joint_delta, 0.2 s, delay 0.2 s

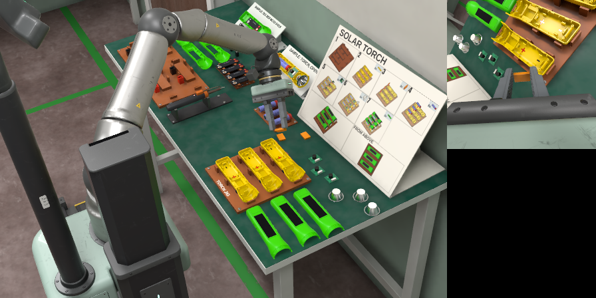R joints 41 59 -36 79 -2 76 -16, 181 -507 84, -64 19 -74, 65 65 -39, 27. Torso joints 493. Camera -1019 140 1206, 70 -28 -66, -44 -90 -9

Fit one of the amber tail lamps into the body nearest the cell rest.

R455558521476364586348497
